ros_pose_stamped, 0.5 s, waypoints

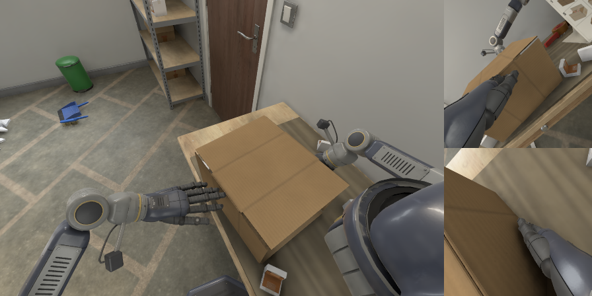R 356 -363 98, -8 87 -48, 50 -38 -77, 25, tips 55 104 74, 26 141 101, 3 147 109, -18 138 105, -40 123 85. L 313 -11 157, -1 -31 -95, 4 95 -31, 31, tips 55 -103 75, 26 -141 100, 3 -158 96, -18 -145 97, -40 -123 85. Base. Head -20 50. Camera 103 -28 679, 60 -22 -77, -34 -94 0
right_pose: {position: {x: 0.3563, y: -0.3633, z: 0.0977}, orientation: {x: -0.826, y: -0.246, z: -0.098, w: 0.498}}
right_gripper: {position: 0.0249}
right_thumb: {thumb_x: 0.0555, thumb_y: 0.1037, thumb_z: 0.0744}
right_index: {index_x: 0.0264, index_y: 0.1406, index_z: 0.1007}
right_middle: {middle_x: 0.0034, middle_y: 0.1466, middle_z: 0.1093}
right_ring: {ring_x: -0.0176, ring_y: 0.1378, ring_z: 0.1050}
right_little: {little_x: -0.0401, little_y: 0.1226, little_z: 0.0853}
left_pose: {position: {x: 0.3134, y: -0.0114, z: 0.1566}, orientation: {x: -0.022, y: -0.988, z: 0.154, w: 0.000}}
left_gripper: {position: 0.0309}
left_thumb: {thumb_x: 0.0552, thumb_y: -0.1035, thumb_z: 0.0748}
left_index: {index_x: 0.0264, index_y: -0.1408, index_z: 0.1005}
left_middle: {middle_x: 0.0030, middle_y: -0.1581, middle_z: 0.0959}
left_ring: {ring_x: -0.0177, ring_y: -0.1453, ring_z: 0.0974}
left_little: {little_x: -0.0400, little_y: -0.1225, little_z: 0.0847}
base: {forward: 0.0000, left: 0.0000, turn_left: 0.000}
head: {pan: -0.350, tilt: 0.872}

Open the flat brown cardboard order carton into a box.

right_pose: {position: {x: 0.3623, y: -0.3436, z: 0.1025}, orientation: {x: -0.797, y: -0.240, z: -0.097, w: 0.546}}
right_gripper: {position: 0.0217}
right_thumb: {thumb_x: 0.0562, thumb_y: 0.1034, thumb_z: 0.0747}
right_index: {index_x: 0.0272, index_y: 0.1437, index_z: 0.0965}
right_middle: {middle_x: 0.0048, middle_y: 0.1402, middle_z: 0.1144}
right_ring: {ring_x: -0.0170, ring_y: 0.1441, ring_z: 0.0985}
right_little: {little_x: -0.0401, little_y: 0.1226, little_z: 0.0846}
left_pose: {position: {x: 0.3150, y: -0.0207, z: 0.1564}, orientation: {x: -0.021, y: -0.990, z: 0.139, w: 0.002}}
left_gripper: {position: 0.0145}
left_thumb: {thumb_x: 0.0563, thumb_y: -0.1034, thumb_z: 0.0747}
left_index: {index_x: 0.0264, index_y: -0.1436, index_z: 0.0967}
left_middle: {middle_x: 0.0032, middle_y: -0.1459, middle_z: 0.1096}
left_little: {little_x: -0.0400, little_y: -0.1226, little_z: 0.0847}
base: {forward: 0.0001, left: -0.0001, turn_left: 0.001}
head: {pan: -0.352, tilt: 0.872}
